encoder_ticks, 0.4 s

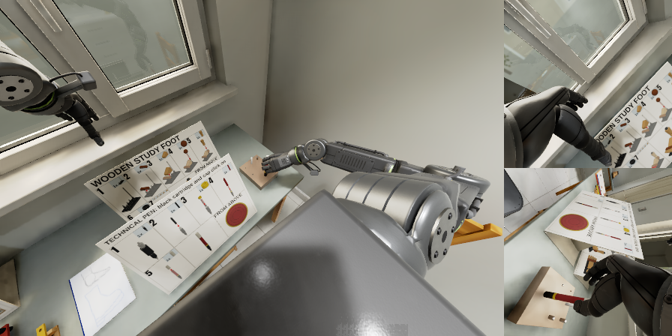R joints -41 60 16 119 89 -36 -93, 378 -339 154, 56 -10 -82, 17 98 0, 36, tips 12 15 105, 18 63 105, 3 64 105, -11 64 102, -23 66 92. L joints 123 29 -113 101 81 -66 74, 563 75 442, 0 0 -100, -100 0 0, 81, tips 13 10 103, 18 -89 104, 3 -90 105, -11 -90 102, -24 -88 86. Torso joints 792. Base. Head -36 55. Camera 110 -44 711, 46 -34 -82, -59 -81 0
1585,2735,2229,3399,3063,1635,984,36,12,15,105,18,63,105,3,64,105,-11,64,102,-23,66,92,3446,2378,765,3194,2973,1292,2892,81,13,10,103,18,-89,104,3,-90,105,-11,-90,102,-24,-88,86,792,0,0,2048,1637,2677

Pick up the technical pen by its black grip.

1707,2673,2067,3269,3078,1661,856,36,13,15,105,18,63,105,3,64,105,-11,64,102,-23,66,92,3447,2379,765,3195,2973,1291,2893,81,13,10,103,18,-89,104,3,-90,105,-11,-90,102,-24,-88,86,792,0,0,2048,1637,2677
